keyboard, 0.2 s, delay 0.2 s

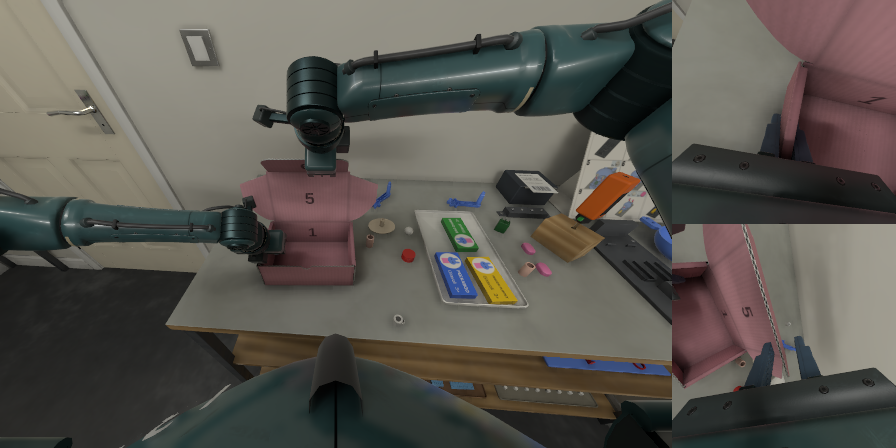R -23 215 425, 0 70 71, 1 -71 70, 30. L -171 456 386, 0 87 50, 100 0 0, 11. Base. Head 0 43. Camera 484, 0 68 73, 100 0 0

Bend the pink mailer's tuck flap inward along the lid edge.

R> a1 r2 s3 L> d1 r1 s1 z29
